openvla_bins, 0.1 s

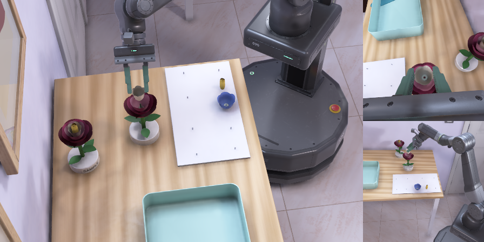R -121 -91 1681, 7 98 18, -100 7 -1, 35. Camera 1477, -4 -61 -79

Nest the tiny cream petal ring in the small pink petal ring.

128 131 132 128 128 128 68
